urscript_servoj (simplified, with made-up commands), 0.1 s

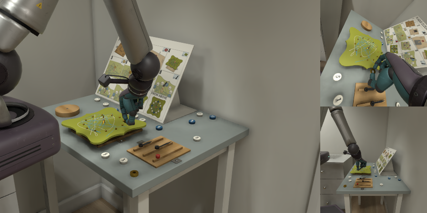R joints 22 38 4 118 -111 -36 41, 446 -11 75, -1 0 -100, 53 85 0, 6, tips 18 32 106, 18 61 108, 6 44 64, -10 43 57, -22 41 52. Torso joints 712. Base. Camera -263 -646 507, 75 55 -37, 59 -81 2
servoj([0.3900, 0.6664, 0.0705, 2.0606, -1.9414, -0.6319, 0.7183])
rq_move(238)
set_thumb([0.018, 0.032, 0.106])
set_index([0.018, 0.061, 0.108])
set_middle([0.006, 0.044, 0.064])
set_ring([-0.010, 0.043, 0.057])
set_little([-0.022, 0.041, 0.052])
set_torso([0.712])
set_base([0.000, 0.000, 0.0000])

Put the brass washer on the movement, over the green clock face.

servoj([0.2589, 0.6814, 0.1253, 2.0278, -1.9692, -0.5925, 0.7811])
rq_move(255)
set_thumb([0.018, 0.034, 0.105])
set_index([0.019, 0.056, 0.106])
set_middle([0.006, 0.045, 0.064])
set_little([-0.021, 0.041, 0.052])
set_base([0.000, 0.000, -0.0002])
